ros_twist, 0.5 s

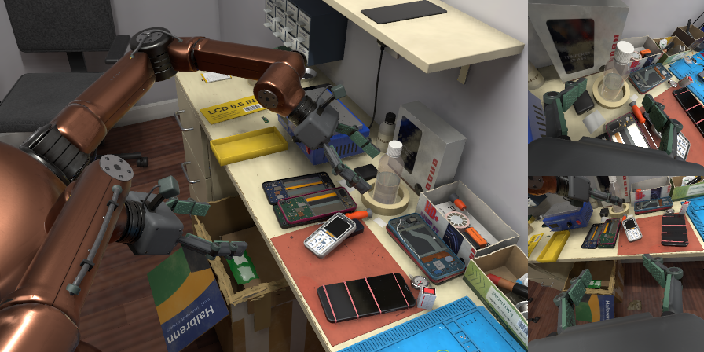R 485 261 105, 41 71 -58, 86 -50 0, 110. L 690 563 80, 80 5 -59, 7 -100 1, 118. Camera 792 -261 722, -30 71 -64, 92 39 0

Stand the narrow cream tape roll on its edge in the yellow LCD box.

right_twist: {linear: {x: 0.000, y: 0.000, z: 0.000}, angular: {x: 0.00, y: 0.00, z: 0.00}}
right_gripper: {position: 0.110}
left_twist: {linear: {x: 0.013, y: 0.002, z: -0.007}, angular: {x: 0.00, y: 0.00, z: 0.00}}
left_gripper: {position: 0.118}
